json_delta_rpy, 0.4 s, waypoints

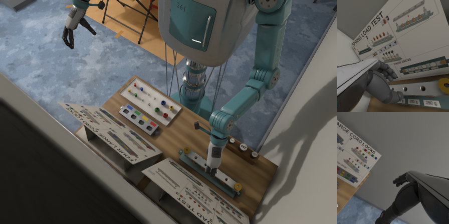R 397 -368 341, 0 0 -100, 99 -17 0, 96, tips 15 -12 123, 21 106 124, 4 106 125. L 455 362 118, 0 0 -100, -84 -55 0, 40, tips 15 -19 124, 24 -74 126, 7 -75 125. Base. Camera 716 365 974, -36 -30 -88, -61 79 -1

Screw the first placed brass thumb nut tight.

{"right": {"position": {"x": 0.1, "y": 0.0, "z": 0.0}, "rotation": {"roll": 0.1, "pitch": 0.0, "yaw": 0.1}}, "left": {"position": {"x": 0.8, "y": -87.6, "z": -0.7}, "rotation": {"roll": 0.2, "pitch": 0.4, "yaw": 30.0}, "thumb": {"thumb_x": 0.1, "thumb_y": -0.1, "thumb_z": 0.0}, "index": {"index_x": 0.0, "index_y": -0.2, "index_z": 0.0}, "middle": {"middle_x": 0.0, "middle_y": 0.1, "middle_z": 0.0}}, "base": {"forward": 0.0, "left": 0.1, "turn_left": 0.0}}
